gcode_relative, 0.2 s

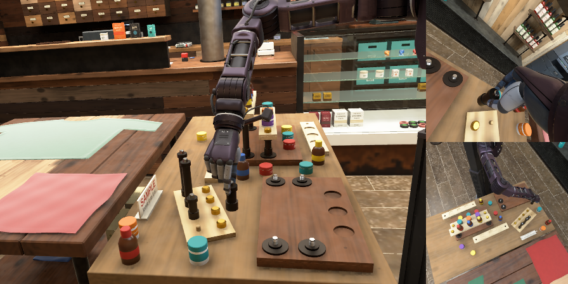R 543 -203 140, 0 0 -100, 79 61 0, 11, tips 13 24 105, 13 56 105, 6 38 53, -8 35 48, -18 34 43. Base. Camera 916 335 477, -50 -80 -34, -83 55 -7

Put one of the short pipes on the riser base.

G91 G1 X-10.7 Y16.5 Z3.8 A0.0 B0.1 C8.1 S0.0
M100 (little) -0.2 0.9 -0.9
